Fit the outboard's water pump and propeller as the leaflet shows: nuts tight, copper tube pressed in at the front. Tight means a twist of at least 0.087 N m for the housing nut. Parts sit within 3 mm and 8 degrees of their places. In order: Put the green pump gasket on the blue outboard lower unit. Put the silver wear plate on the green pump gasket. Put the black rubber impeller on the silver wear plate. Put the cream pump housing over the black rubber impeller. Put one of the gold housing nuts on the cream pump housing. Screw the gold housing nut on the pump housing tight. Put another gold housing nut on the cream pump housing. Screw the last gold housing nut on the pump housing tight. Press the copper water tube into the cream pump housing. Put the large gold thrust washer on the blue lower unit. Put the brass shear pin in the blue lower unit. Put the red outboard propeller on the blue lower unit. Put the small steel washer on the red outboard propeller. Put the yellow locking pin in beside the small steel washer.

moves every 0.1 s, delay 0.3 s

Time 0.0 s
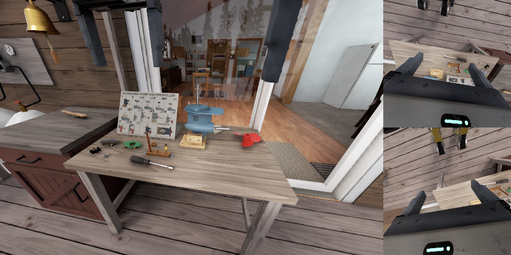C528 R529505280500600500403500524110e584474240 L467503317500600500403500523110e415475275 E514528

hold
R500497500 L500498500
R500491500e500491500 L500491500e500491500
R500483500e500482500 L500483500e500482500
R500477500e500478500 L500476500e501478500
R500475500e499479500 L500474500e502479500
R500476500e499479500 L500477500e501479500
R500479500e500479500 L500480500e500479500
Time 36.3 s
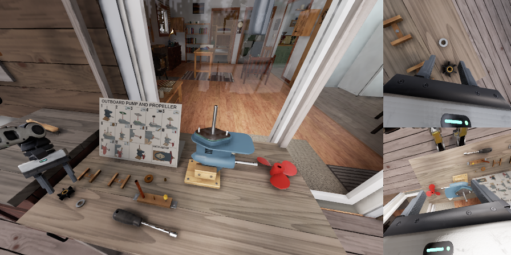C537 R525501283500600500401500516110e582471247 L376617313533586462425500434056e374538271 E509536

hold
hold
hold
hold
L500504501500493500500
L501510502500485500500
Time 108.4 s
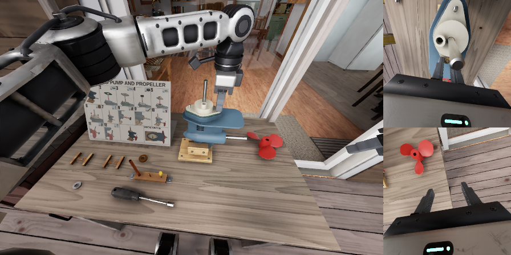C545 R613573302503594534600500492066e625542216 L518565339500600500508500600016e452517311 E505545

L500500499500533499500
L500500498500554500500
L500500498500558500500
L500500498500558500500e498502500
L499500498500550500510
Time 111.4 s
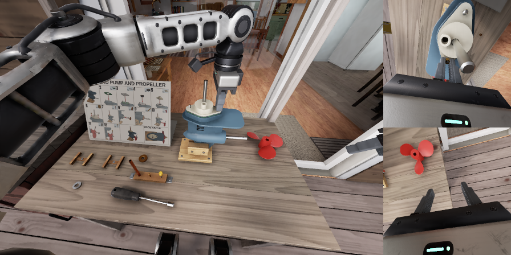C545 R613573302503594534600500492066e625542216 L518565339500600500512500599010e452516311 E505545

hold
hold
hold
L500500499500500500510
L500500499500500500506
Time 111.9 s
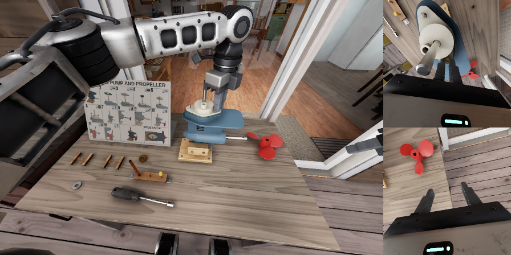C545 R613574302503594534600500492066e625542216 L518565339500600500568499573011e451517311 E505545

hold
hold
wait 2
L499486500
L500472501
L502464503499499499500
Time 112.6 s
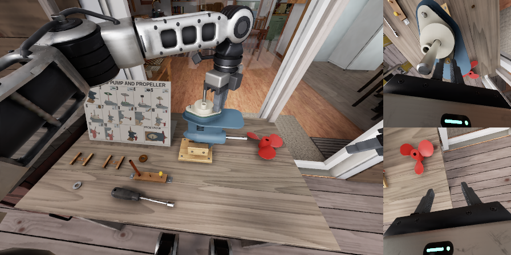C545 R613574302503594534600500492066e625542216 L518565338500600500568499573017e451517311 E505545

L504466508499497497514
L507478520498493492500
L510494531497488487500
L512510541496483484500
L511520547496478483500
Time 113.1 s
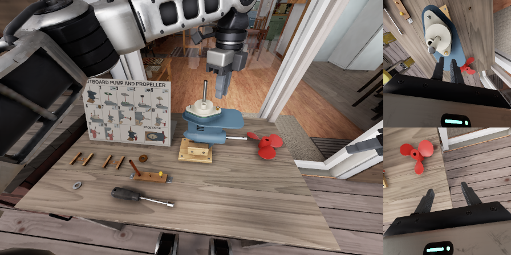C545 R613574302503594534600500492066e625542216 L519552340503600500567499575028e454512310 E505545

L507529548496473485500
L503535547497470487500
L497540542497469489500
L492543537497468491500
Re500500501 L487546532497467492500e482523506
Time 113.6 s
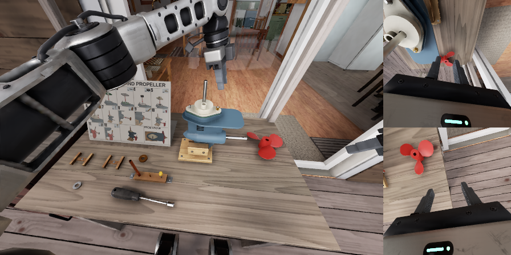C545 R613574302503594534600500492066e625542216 L524557362530595498535491593031e460519310 E505545

L483547526498466494500
L478549519498466495500
L477550513498467496500
L476550508499469496500
L476549504500471496500
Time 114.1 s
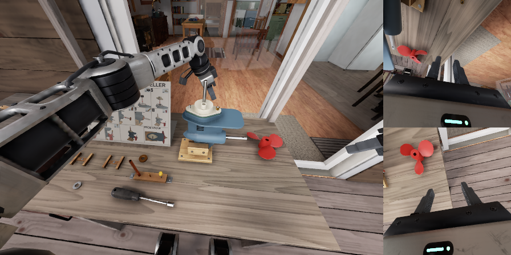C545 R613574302503594534600500492066e625542216 L519580380541590516475495597031e455532312 E505545

L477548501501475497500e478516498
L482544499501480497500
L488537498501487498500
L493529499500493499500
L497517499
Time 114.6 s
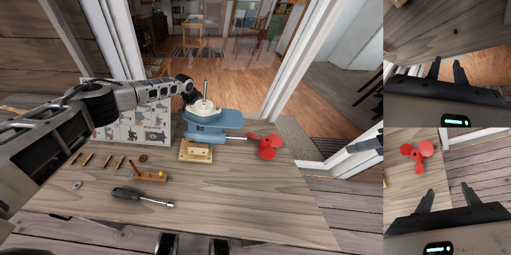C545 R613573302503594534600500492066e625542216 L506607384533587536427499569031e440544312 E505545

hold
L500500500
hold
hold
hold
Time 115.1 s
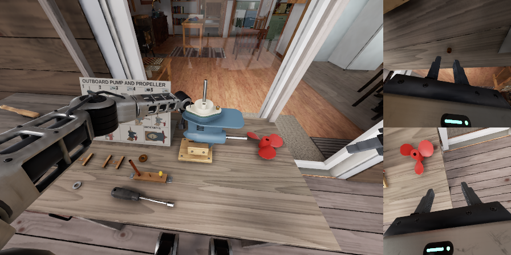C545 R613573302503594534600500492066e625542216 L502620383530587540419501559031e439550311 E505545

hold
L501502500501506500500
L501503500501512500500
L500505500500515500500
L500506500500516500500
L501506499500515500500
L501507499500513500500
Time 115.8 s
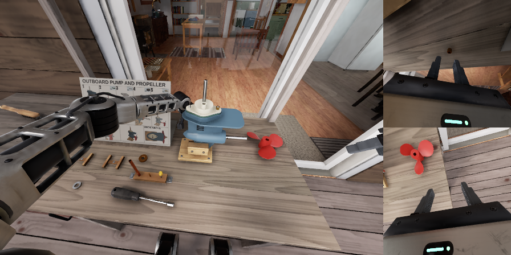C545 R613573302503594534600500492066e625542216 L503621383533586538425500566031e439551311 E505545

L501511500500508500500
L500514500
L500509500
hold
hold
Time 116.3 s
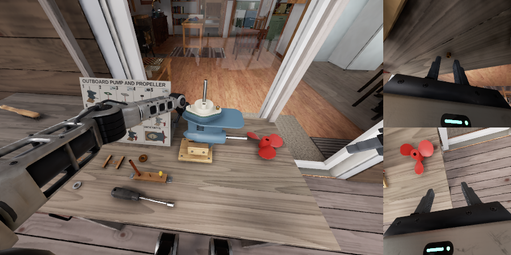C545 R613573302503594534600500492066e625542216 L503625383541586529442500582031e443556309 E505545

L500500500501500500470
hold
hold
L500500500
hold
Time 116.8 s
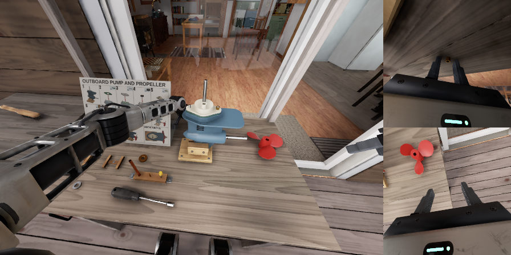C545 R613573302503594534600500492066e625542216 L503627383541586529443500582016e444557309 E505545

hold
L500491500
L500480500
L499472500e487481507
L500468500
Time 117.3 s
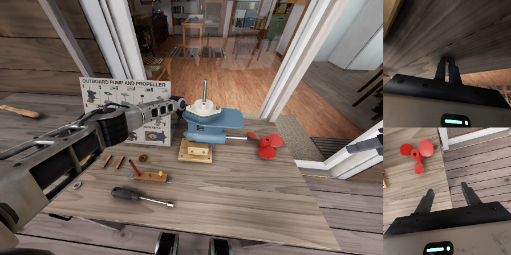C545 R613573302503594534600500492066e625542216 L503627383541586529443500582009e444557309 E505545

L500466500
L500465500
L500464500
L500462500
L499454499
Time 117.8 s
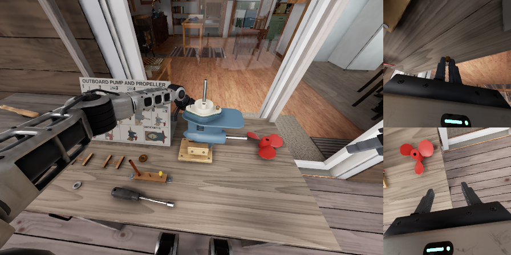C545 R613573302503594534600500492066e625542216 L503612383541586530443499582009e437548311 E505545

L497445497e489470502
L494441492500500501500e485466500
L489443487500499501500e480466497
L482448478500498501500e470472493
L476456469500497502500e461474487
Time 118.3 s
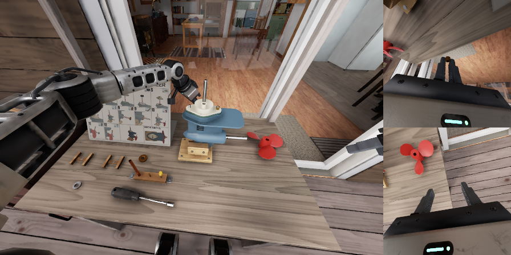C545 R613573302503594534600500492066e625542216 L502588383541586530443499582009e432536313 E505545

L472466460501496502500
L471479452501495502500
L475492446500495501500
L481503443500494501500
L491513442500494501500e475496483
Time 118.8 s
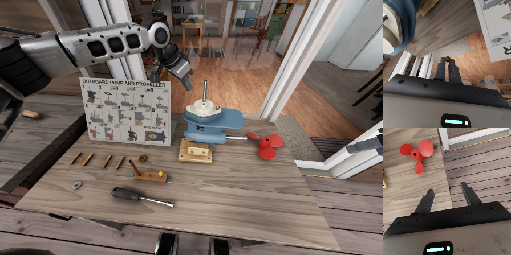C545 R613573303503594534600500492066e625542216 L492563369537587533439496579009e414521307 E505545

L501521443500494500500
L511529447499494499500
L519534452498494499500
L526537458498494499500
L529540463499495498500
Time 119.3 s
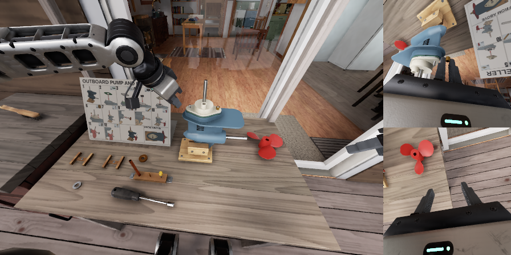C545 R613573302503594534600500492066e625542216 L484565339532586539430494572009e397518298 E505545

L531544468499496498500
L531546473499496498500e542529520
Re500502500 L528550478499497498500e539533514
L523553483499497498500e532539508
L515556489499498498500e522541501
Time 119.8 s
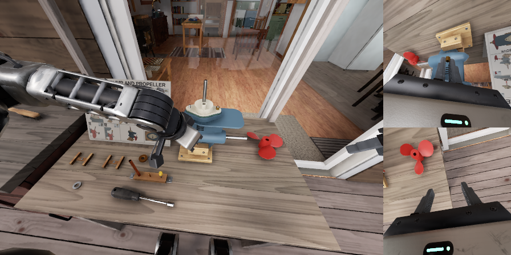C545 R613573302503594534600500492066e625542216 L498585317530587540423497564009e411527307 E505545

L509557494e514538497
L504548498
L501536499
L499519500
hold
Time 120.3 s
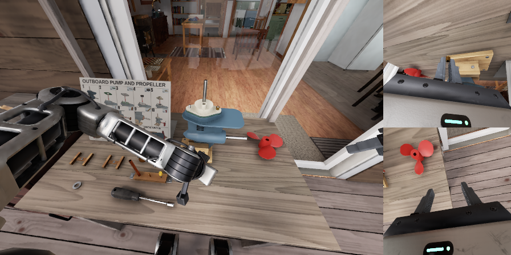C545 R613573302503594534600500492066e625543216 L509614309531586540421500561009e427547310 E505545

L499500501
hold
hold
L500500500
hold
hold
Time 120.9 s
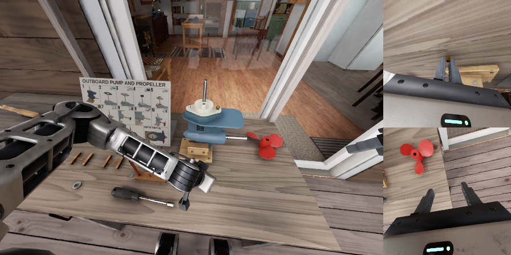C545 R613573302503594534600500492066e625543216 L509624309531586540421500561009e427553309 E505545

L500503500
L500506500
L500508501500499500500
L500507501
hold
L500501500
hold
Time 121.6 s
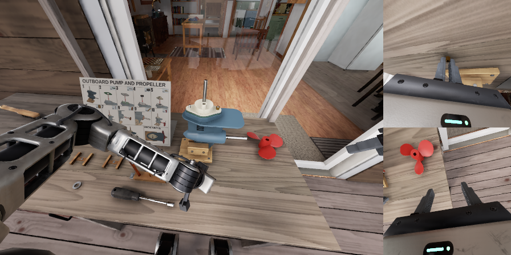C545 R613573302503594534600500492066e625543216 L509627309530586540420500560009e428555308 E505545

hold
L500500500500500500510
L500500500500500500507
hold
hold
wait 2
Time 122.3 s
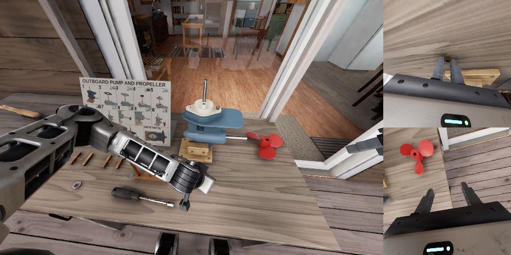C545 R613573302503594534600500492066e625543216 L509627309530586540420500560016e428555308 E505545

L496488494e498492502
L492476489e494486503
L492472489501501500500e492485503
L497474491502503498514e493487502
L509478498505507494500
L520481505508511491500
L530478508512516488500
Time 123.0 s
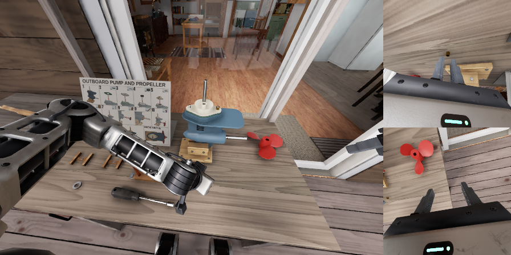C545 R613573302503594534600500492066e625543216 L507620306531586540420500560016e425551309 E505545

L535473508516520486500
L535468505518523485500e496494500
L533465502520524485500e494493500
L529464498522524487500e494496499
L524465494523524488500e494497498
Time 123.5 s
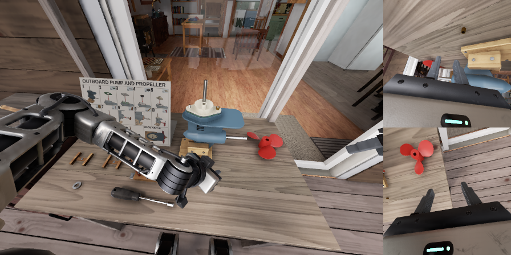C545 R613573302503594534600500492066e625543216 L518606307555570544437500578030e423548309 E505545

L520467490524524490500
L516469486525523491500
L512472483525522492500
L509476480525522493500
L506480479526522494500
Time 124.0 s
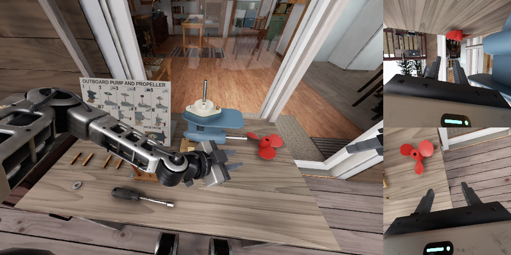C545 R613573302503594534600500492066e625543216 L533588305587537533475474593030e420545309 E505545

L503485478527521495500e493503497
L501491476528520496500
L499495476528520497500
L497500477528519498500
L495506479529519499500
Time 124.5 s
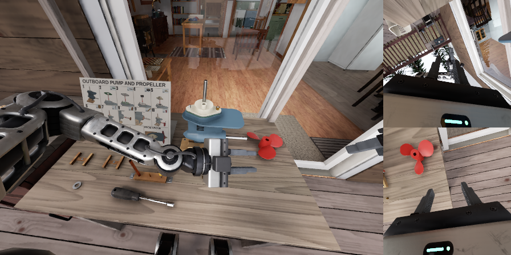C545 R613573302503594534600500492066e625543216 L537575295598516507506433574030e416546308 E505545

L494511481529518501500
L492516484530517502500
L491520487530517503500
L490524491530517504500e498508497
L489527496530516505500
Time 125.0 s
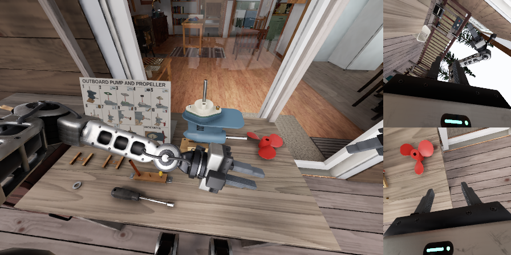C545 R613573302503594534600500492066e625543216 L535577283596518480523405523030e413551305 E505545

L487530501530515506500
L486532507530514508500e507480508
L485534513530513509500e509474510
L483534519530512510500e509477508
L481533524530511512500
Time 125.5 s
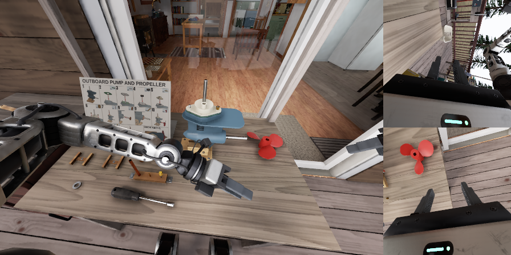C545 R613573302503594534600500492066e625543216 L529590279585541468528412461030e413551305 E505545

L479531530531510513500
L477529535530508514500
L477525537528506514500
L478520536525505513500e503493502
L482516529519503511500
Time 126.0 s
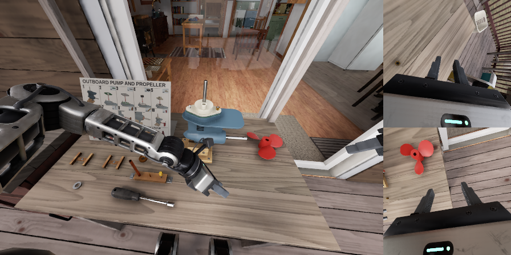C545 R613574302503594534600500492066e625543216 L520609290568572484527455415030e417542308 E505545

L487513520513501508500
L493508510506500505500
hold
L500500501500500500500
L500500500
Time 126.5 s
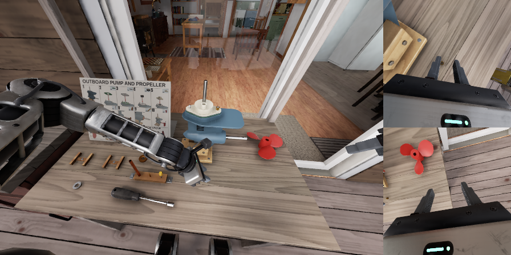C545 R613574302503594534600500492066e625543216 L509619307550586511525498403030e418540309 E505545

hold
hold
hold
L500504500500507500500
L500508500500513500500
L501509500500514500500
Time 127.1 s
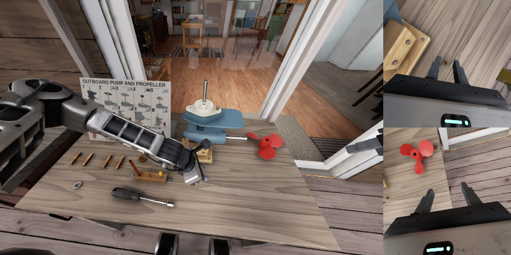C545 R613574302503594534600500492066e625543216 L509620308549586512525500403030e418540309 E505545

L501509500500513500500
L500512500500508500500e510496503
L500514501
L500510500
hold
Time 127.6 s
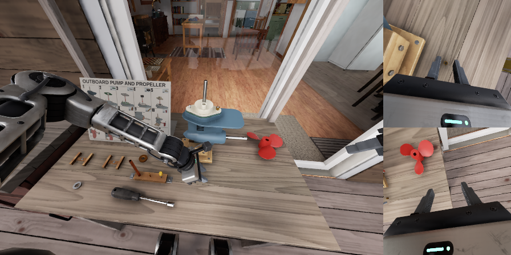C545 R613574302503594534600500492066e625543216 L509624307550587503506500400030e421536310 E505545

hold
hold
L499500500500500500470
hold
L500500500
hold
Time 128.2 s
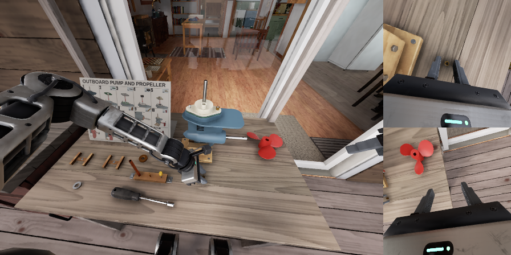C545 R613574302503594534600500492066e625543216 L509627308550586502503500400030e423538311 E505545

hold
hold
L500487500
L500473500
L499459500e496464499
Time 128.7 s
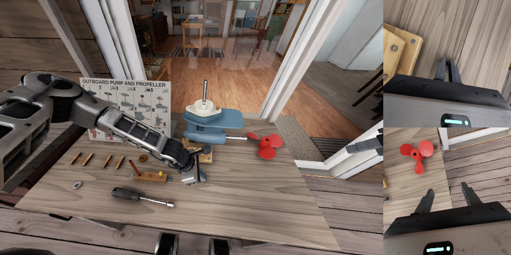C545 R613574302503594534600500492066e625543216 L509628308550586502503500400009e423538311 E505545

L497450500
L494443503500499500500
L490440506501498501500
L486439509501498501500
L483441513501497501500
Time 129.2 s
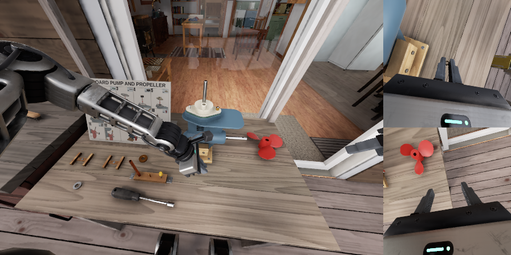C545 R613574302503594534600500492066e624543216 L508608308550586502504500400009e420525310 E505545

L481444520501496500500
L481447527501496500500e476484479
L484451536501496500500
L489456542500496500500
L494465545498497500500
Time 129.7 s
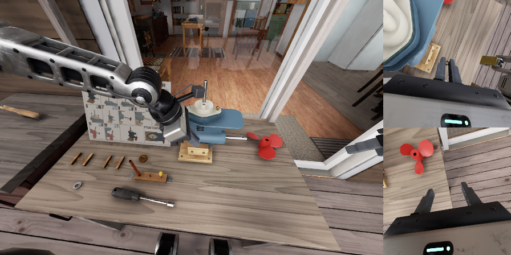C545 R613574302503594534600500492066e625543216 L499576316549587507510503401009e406507300 E505545

L498476544498497500500
L500495534499498500500
L501509521499499499500
L501510510
hold
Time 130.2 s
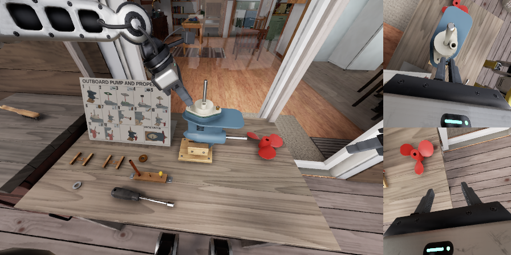C545 R613573302503594534600500492066e625543216 L495557338549587508516501401009e404504298 E505545

hold
hold
hold
hold
hold
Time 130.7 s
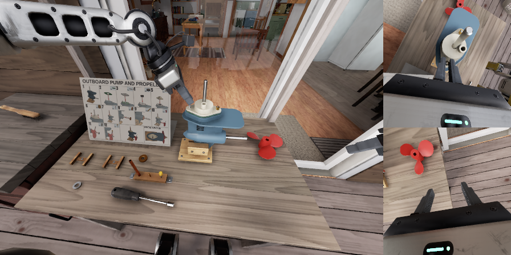C545 R613573302503594534600500492066e625543216 L495560341550586508516500401009e406507300 E505545

L500503501
L499506501500500501500
L499507501
L500507500
L500507500
L500507500
L500504501
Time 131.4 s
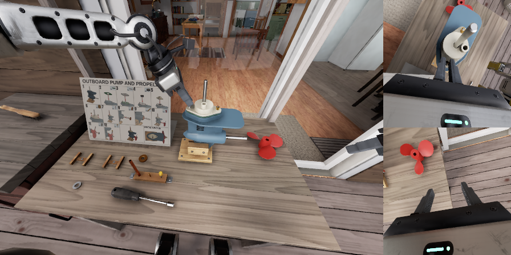C545 R613573302503594534600500492066e625543216 L495562342549587508516500401009e407508300 E505545

hold
hold
L500504500500514500500
L500504500500528500500e510514510
L500504500500534501500
L500504500500533501510
